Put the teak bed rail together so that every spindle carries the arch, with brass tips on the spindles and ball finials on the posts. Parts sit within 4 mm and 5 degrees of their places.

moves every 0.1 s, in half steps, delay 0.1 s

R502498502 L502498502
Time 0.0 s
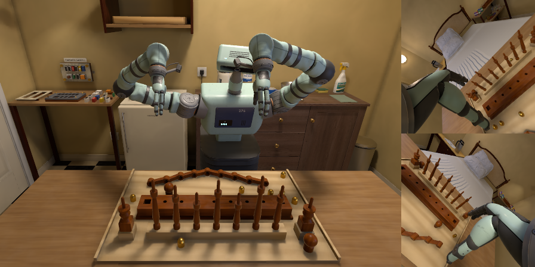C525 R466574459500600500502500400081t513490603i518589604m503590605e416571520 L548564435500600500497500600081t513510603i518411604m503410605e616544482

hold
Re498496502 L502498502
Re499486510
R502498504e497478518 L502498504e504492498
Re498472524 Le504492498
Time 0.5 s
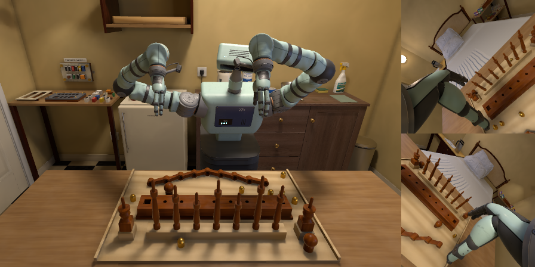C525 R466574459500600500502500400081t513490603i518589604m503590605e416569522 L548564434500600500498500600081t513510603i518411604m503410605e616543482

R502500502e498464528 L502500502e504488500
Re498460526 Le504486500
Re498456526 Le504482500
Re497456522 Le504482500
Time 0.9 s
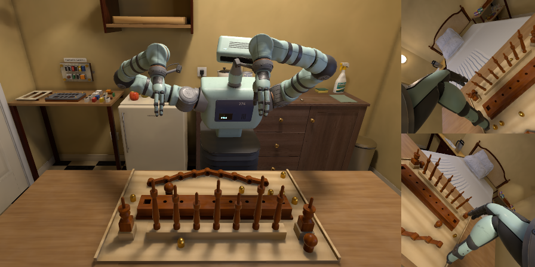C525 R466574459500600500502500400081t513490603i518589604m503590605e415560529 L548564434500600500498500600081t513510603i518411604m503410605e617539482

Re497460514 Le504480502
Re495464508 Le504480502
Re494468504 Le502480502
Re494472502 L502500502e502478504
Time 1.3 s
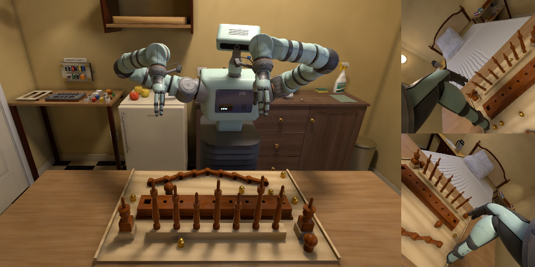C525 R466574459500600500502500400081t513490603i518589604m503590605e415550534 L548564435500600500498500600081t513510603i518411604m503410605e618534483

Re494476500 Le502480504
R500496502e494480498 Le500482502
Re494482496 L502496502e500482502
R502496504e496486496 Le500484502
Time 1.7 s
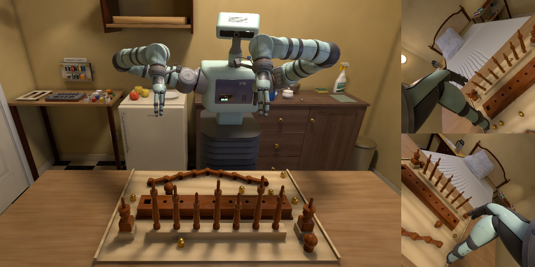C525 R466574459500600500502500400081t513490603i518589604m503590605e414544535 L548565434500600500497500600081t513510603i518411604m503410605e618528484

Re498488496 Le500486502
Re498492496 Le500488502
Re498492496 L504494502e500488502
L502494504e498494500
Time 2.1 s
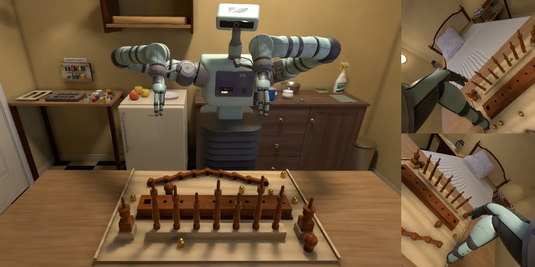C525 R466574459500600500503500400081t513490603i518589604m503590605e413540535 L548565434500600500498500600081t513510603i518411604m503410605e618524485

R502494504 L502494504e498496500
hold
hold
hold
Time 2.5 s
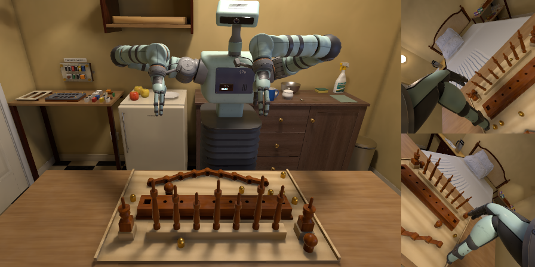C525 R466574459500600500503500400081t513490603i518589604m503590605e413539535 L548564435500600500498500600081t513510603i518411604m503410605e618523485

hold
hold
B501499500
B505493499
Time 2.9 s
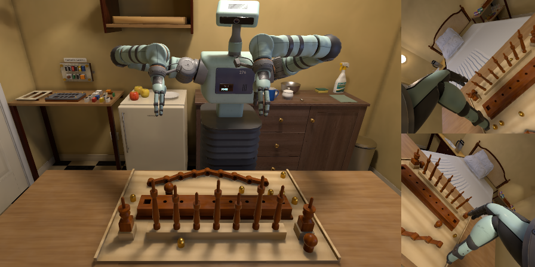C525 R466574459500600500502500400081t513490603i518589604m503590605e413539535 L548564435500600500497500600081t513510603i518411604m503410605e618523485

B513482499
B522470498
B528461497
B531457496
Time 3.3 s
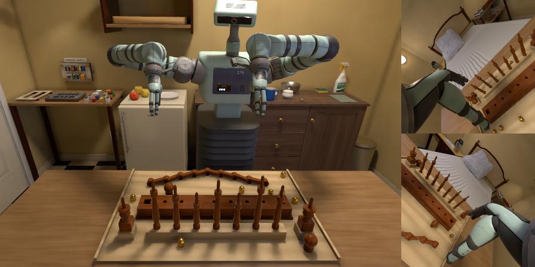C525 R461573455499600500502500400081t513490603i518589604m503590605e405539529 L543564430499600500498500600081t513510603i518411604m503410605e611523479

B531457497
B528462497
B521471498
B512483499
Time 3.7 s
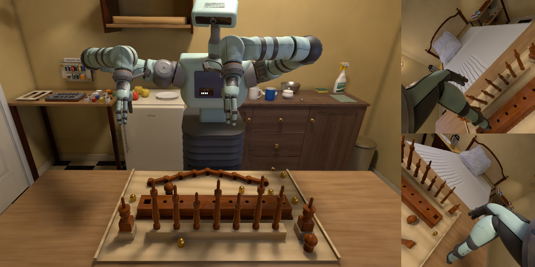C525 R438575440501600501501501400081t513490603i518589604m503590605e387539518 L520565414501600501499499600081t513510603i518411604m503410605e592523465

hold
hold
hold
hold
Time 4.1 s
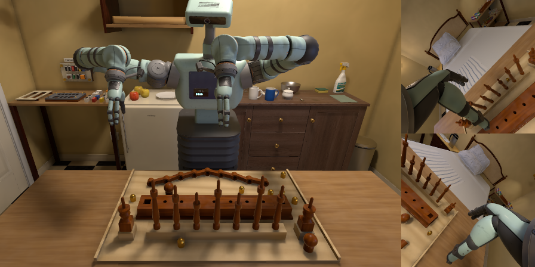C525 R435574439500600500501500400081t513490603i518589604m503590605e383539515 L517564413500600500499500600081t513510603i518411604m503410605e589523462

hold
hold
hold
hold
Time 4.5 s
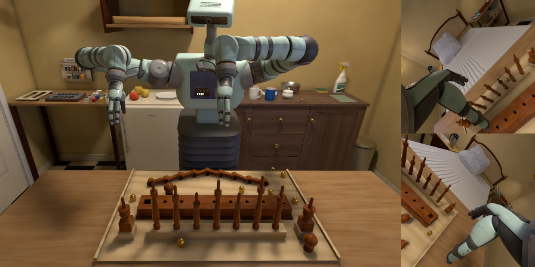C525 R435574438500600500501500400081t513490603i518589604m503590605e383539515 L517564412500600500499500600081t513510603i518411604m503410605e587523462

hold
hold
hold
hold
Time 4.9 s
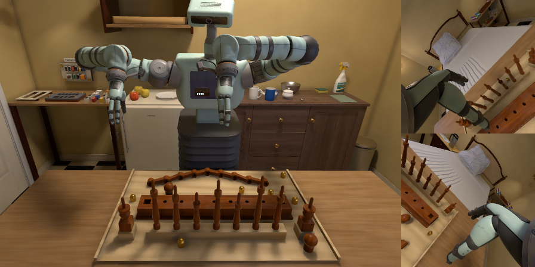C525 R435574439500600500501500400081t513490603i518589604m503590605e383539515 L517564412500600500499500600081t513510603i518411604m503410605e588523462

Li501500500m501500500
Li502500500
Lm502500500
hold
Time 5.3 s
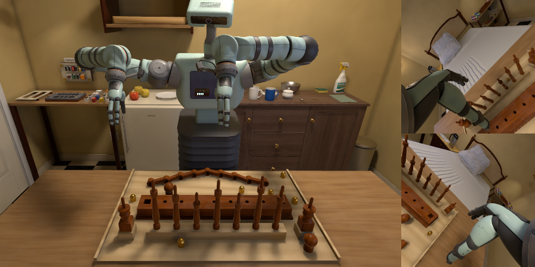C525 R435574438500600500501500400081t513490603i518589604m503590605e383539515 L517564412500600500499500600081t513510603i519411604m504410605e587523462

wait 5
Ri501500500m501500500
Ri502500500
Rm502500500
hold
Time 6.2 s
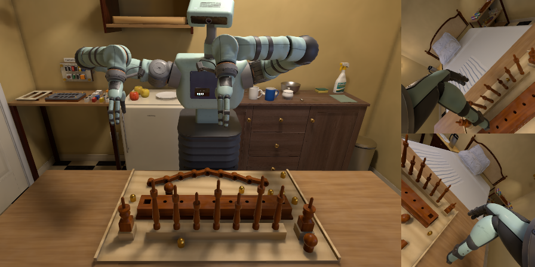C525 R435574438500600500501500400081t513490603i519589604m504590605e383539515 L517564412500600500499500600081t513510603i520411604m506411605e588523462

hold
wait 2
Le500514494
Le501542484
Re500504496 Le497560478
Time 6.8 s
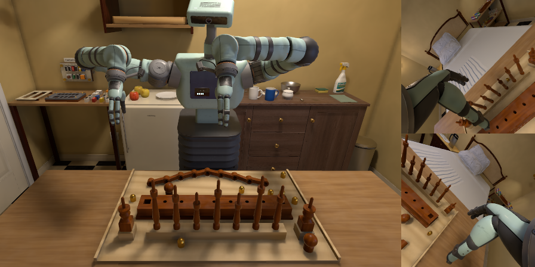C525 R435574438500600500501500400081t513490603i520589604m506590605e383539515 L517564412500600500499500600081t513510603i520411604m506411605e588524462

Le495568478
L502498502e491572481
Le485572483
Le485550489
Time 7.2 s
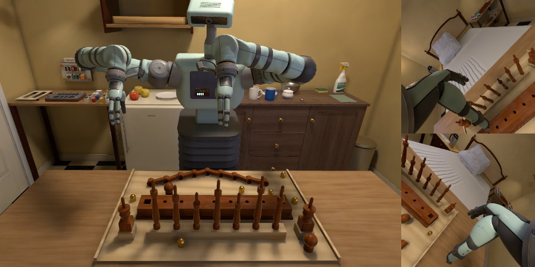C525 R435574438500600500501500400081t513490603i520589604m506590605e383539515 L517564412500600500499500600081t513510603i520411604m506411605e587538457

hold
hold
hold
hold
R504516472499500490500t500502501i500495501m500497500 L504526526501500510500t500498501i500505501m500503500
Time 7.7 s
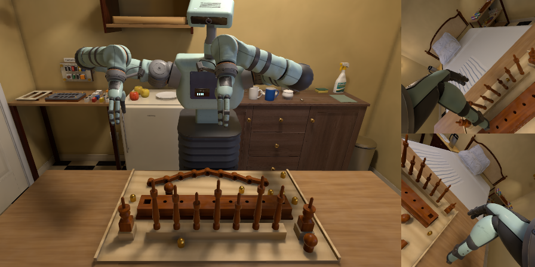C525 R435574438500600500501500400081t513490603i520589604m506590605e383539515 L517564412500600500499500600081t513510603i520411604m506411605e585544456

R506536439501500478500t500508501i500489501m500492500 L505556550499500520500t500492501i500511501m500508500
R507550425500500472500t500512501i500486501m500488500 L506572558500500524500t500488501i500514501m500512500
R509560423500500470500t500511501i500488500m500488500 L506578564500500526500t500489501i500512500m500512500e549578515
R509566425498500470500t500509500i500496500m500489500 L506580568500500526500t500491500i500511500m500512500e547586521
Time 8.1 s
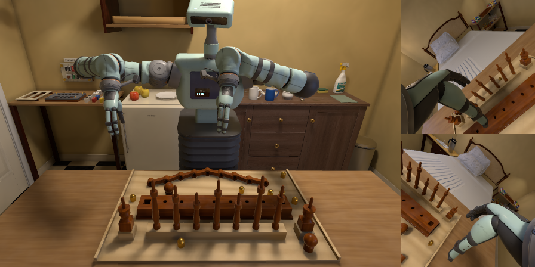C525 R436581427514599501501501400072t513495604i520578606m505582605e383549507 L517575420488599500499500600072t513505604i520422606m506418605e593552457

R507566427498500470500t500505499i500497500m500495500 L506578570502500528500t500495499i500510500m500512500e544588527
R507566427498502470500t500503498m500496500 L504578570502500528500t500497498i500504500m500510500
R507568425498502470500t500499500i500496500m500496500 L504580568500500526500t500492499i500504500m500505500
R507570425498500470500t500513500i500491500m500491499 L504582566500500526500t500498500
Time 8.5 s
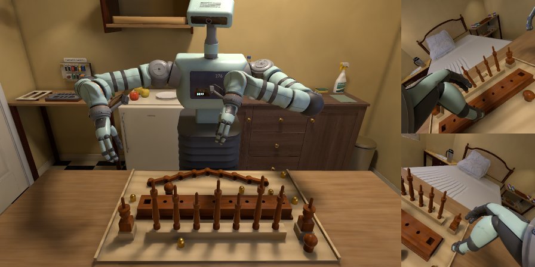C525 R438596411537593501501501400055t513505605i520572606m505573605e387567498 L517593435468595499499500600049t513495605i520434606m505433605e603572463

R507572427498500470500t500502500i501500500m500499500 L506580566502500526500t501486499i500510499m500508498
R508574431498502470500t501514498i500496499m500496499 L506580568502500526500t500497500i500501500m500502500
R506576435498502470500t500496499i500504499m500504500 L504582568500500528500t500498500i500500499m500501500
R505574448498502472500i500503500 L504580566498500528500t499501500i500496500m500497501
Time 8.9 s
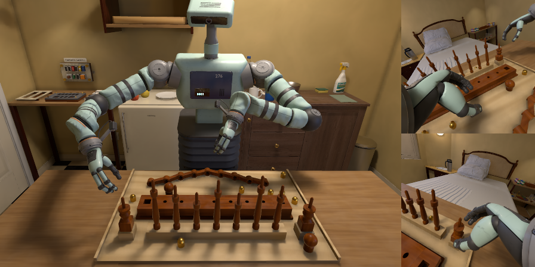C525 R440610396555584502502501400044t513511605i520568606m505568605e397583489 L517609448452588500499500600035t513486604i520439605m505438604e612593477

R506568464498502476500 L504578564500500526500
R505542482499502486500 L504572560500500524500t500499500
L503564554499500520500e525532585
L502536534499500512500e515512547
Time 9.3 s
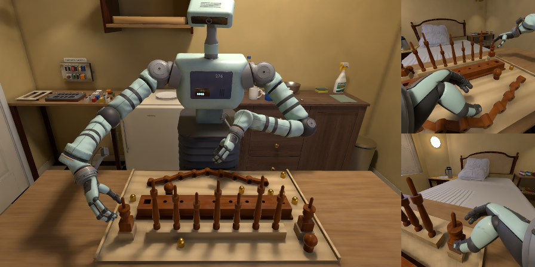C525 R441626385571570501501500400050t513508604i520571605m505570605e409593482 L517628463433575499499500600037t513486604i520436605m506436605e619608499

L501510512e505502514
hold
hold
hold
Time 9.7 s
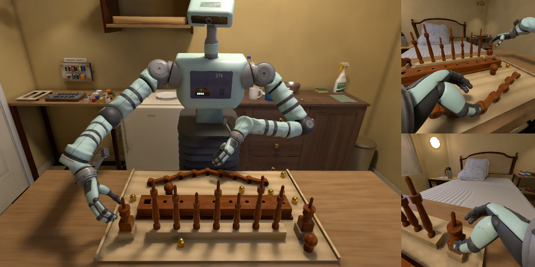C525 R441626385571571501501500400050t513508604i520571605m505571605e409593482 L518633467429571499499500600037t513485604i520436605m505436605e621610506

hold
hold
R502492506 L502494504
hold
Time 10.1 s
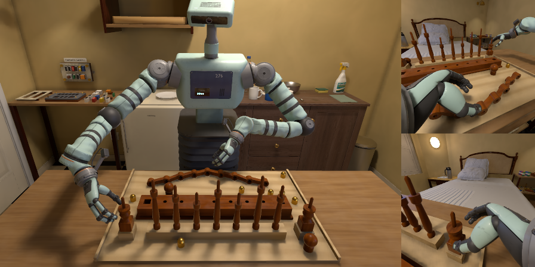C525 R441626385571571501501500400050t513508604i520571605m505571605e409593482 L518633467429571499499500600037t513485604i520436605m505436605e621610505

hold
L498500500
R500496502 L486522499
L474546500
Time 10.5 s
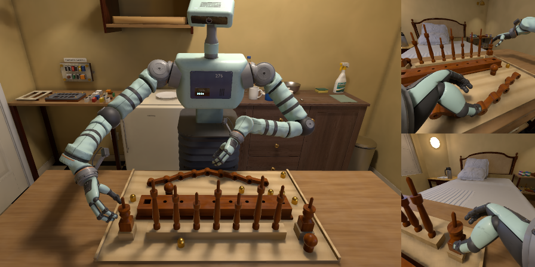C525 R441626386571571501501500400051t513508604i520571605m505571605e409592482 L517633467429571499499500600037t513485604i520436605m505436605e621610505

L472554500
L476552502t500497500i500502500m500503500e476522508
L486538503t500495500i500505500m500505500e484514503
L494524502t500495500m500505500e492508503
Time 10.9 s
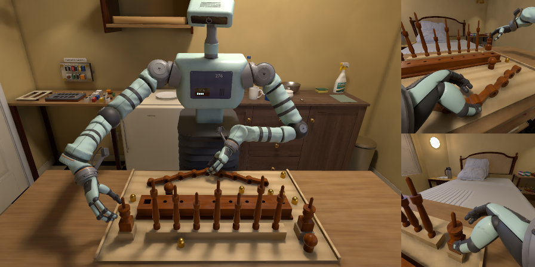C525 R441625386571571501501500400051t513508604i520571605m505571605e409592482 L512644467430571499499500600036t513485604i520436605m505436605e615616508

L498510502t500496500i500505500m500505500
Lt500496500i500504500m500505500
L500498502t500496500i500504500m500505500
Lt500496500i500505500m500505500
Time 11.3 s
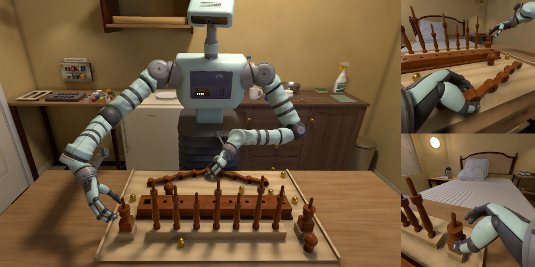C525 R441625386571571501501500400051t513508604i520571605m505571605e409592482 L511648467429571499499500600025t513480604i520442605m506443605e614617508

Lt500496500i500505500m500505500
Lt500496500i500505500m500506500
Lt500499500i500501500m500501500
L502494502t500491498i500503499m499504498
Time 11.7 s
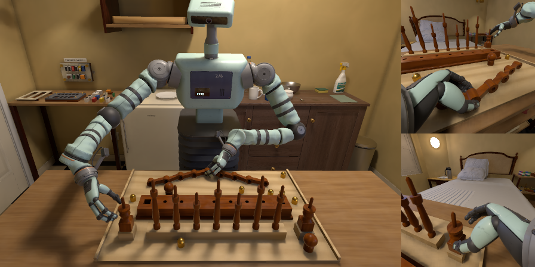C525 R441626386571571501501500400051t513508604i520571605m505571605e409592482 L511648467429571499499500600018t513477605i520447606m506447606e614617508

L502474502t501483494i499506497m499507496
L500454500502500502500t501482494i499507497m499508496
L501454492514500501500t501487495m500506497
L505464484528500500500t501487496i499510497m500506497e504468444
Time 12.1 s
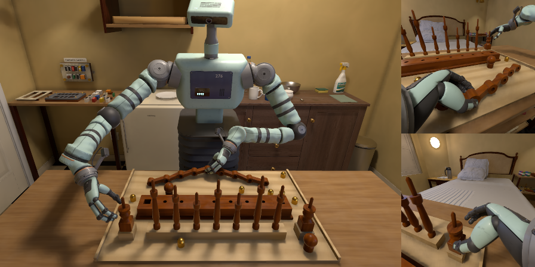C525 R441626386571571501501500400051t513508604i520571605m505571605e409593482 L511643467429571500499499600013t513473604i520446605m505449605e614616507

L505468482536500502500t501486495i498512496m499507497e506458435
L505470482538500502500t502485495
L505472480536500500500m499507497
L505476482536500500500
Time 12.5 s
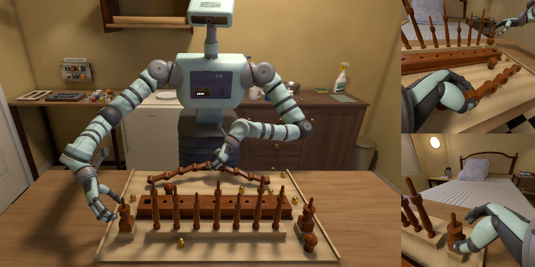C525 R441626385571571501501500400051t513508604i520571605m505571605e409592482 L511636463429568517498474597013t513473603i519446605m505449604e615609495

L505476484538500502500
L507476482538502502500
L505478482536502502500
L505480484536500500500
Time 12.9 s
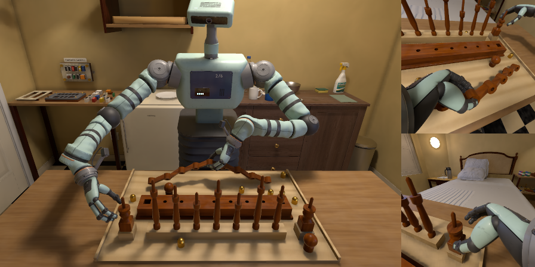C525 R441626386571571501501500400051t513508604i520571605m505571605e409592482 L512631459429560536499448585013t513473603i519446605m505450604e615599484

L505482484536500500500
L505482484536500500500
L505484484538500502500
L505486484536500502500
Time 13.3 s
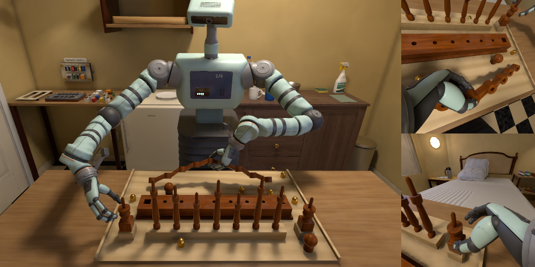C525 R441626386571571501501500400051t513508604i520571605m505571605e408592482 L513627456429548551499426567013t513473603i519446605m505450604e614591477

L505490484536500502500
L505494484536500502500
L505496486536502500500
L505500486536502500500
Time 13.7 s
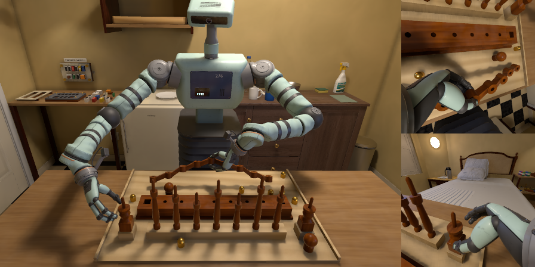C525 R441626386571571501501500400051t513508604i520571605m505571605e408592482 L514625452428531563500410544013t513473603i519446605m505449604e610588473

L505502484536500500500
L505504486536500502500
L505504488536500502500
L503506488534500500500
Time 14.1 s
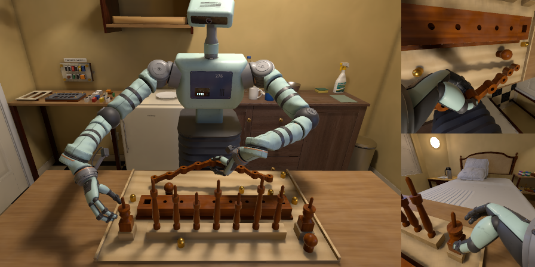C525 R441626386571571501501500400051t513508604i520571605m505571605e408592482 L515626448429511569500401517013t513473603i519446605m505449604e604587469

L502504494520500499500
L502498500
hold
hold
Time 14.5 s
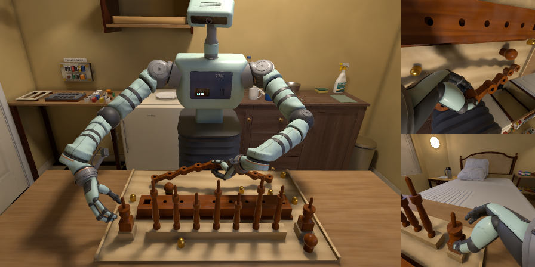C525 R441626385571571501501500400051t513508604i520571605m505571605e408592482 L515626446429500570500400500013t513473603i519446605m505449604e599588467

hold
hold
L500512502486500503500t501485495i499513496m500506498
L500524502474500506500
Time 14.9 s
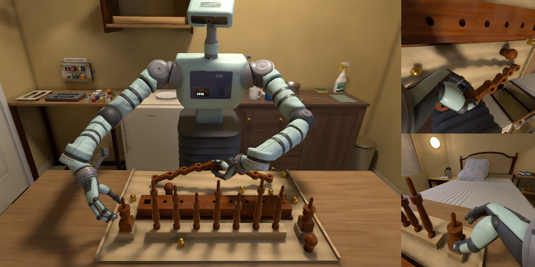C525 R441626386571571501501500400051t513508604i520571605m505571605e408592482 L515627446429501570500400502013t513473603i519446605m505449604e600588467

L502520502482500505500
L502514502t500489496i499509497m499504498
L502508502t500496499i500503499m500501500
Lt500499499i500498500m500498500
